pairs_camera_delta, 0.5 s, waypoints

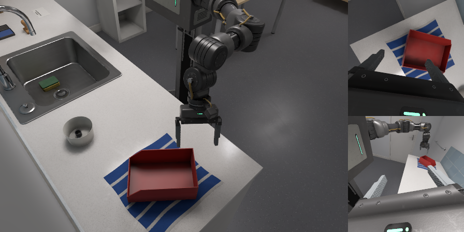R -306 -569 1153, 71 66 -25, -53 27 -80, 110. L 75 82 823, 0 92 39, -100 2 -7, 110. Camera 850, 3 -66 -75

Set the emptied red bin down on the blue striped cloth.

R: position x=+0 y=+0 z=+0 | L: position x=+3 y=-16 z=+0 rotation rx=+0.6 ry=-0.2 rz=+0.2
